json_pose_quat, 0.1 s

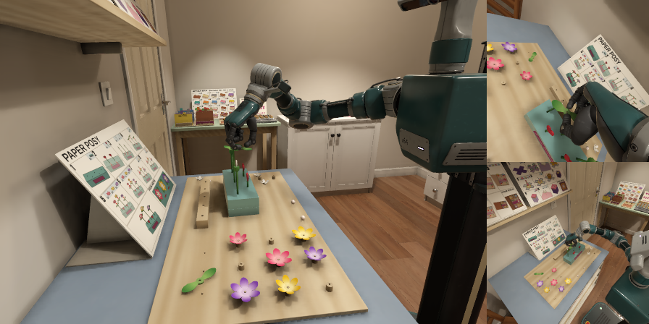R 548 -36 194, -1 0 -100, 79 61 -1, 3, tips 17 33 106, 18 59 108, 7 43 68, -9 41 61, -22 40 56. Base. Camera 490 691 404, 7 -94 -32, -100 -7 -3
{"arm": {"position": [0.548, -0.036, 0.194], "rotation": [0.006, -0.439, -0.898, 0.004], "gripper": 0.003, "thumb": [0.017, 0.033, 0.106], "index": [0.018, 0.059, 0.108], "middle": [0.007, 0.043, 0.068], "ring": [-0.009, 0.041, 0.061], "little": [-0.022, 0.040, 0.056]}, "base": [0.000, 0.000, 0.000]}

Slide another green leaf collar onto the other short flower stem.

{"arm": {"position": [0.563, -0.020, 0.191], "rotation": [0.002, -0.415, -0.910, 0.001], "gripper": 0.000, "thumb": [0.017, 0.035, 0.105], "index": [0.018, 0.055, 0.107], "middle": [0.006, 0.043, 0.069], "ring": [-0.010, 0.041, 0.061], "little": [-0.021, 0.040, 0.056]}}
